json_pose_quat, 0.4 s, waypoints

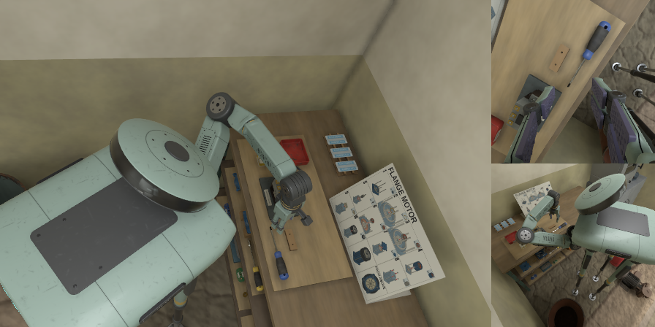R 473 -202 195, 10 -10 -99, -99 1 -10, 52. Base. Camera -134 -335 1341, 48 27 -83, 71 -67 19
{"arm": {"position": [0.473, -0.202, 0.195], "rotation": [0.000, -0.699, 0.711, -0.071], "gripper": 0.052}, "base": [0.000, 0.000, 0.000]}

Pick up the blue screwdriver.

{"arm": {"position": [0.435, -0.277, 0.138], "rotation": [0.098, -0.574, 0.813, 0.022], "gripper": 0.053}}
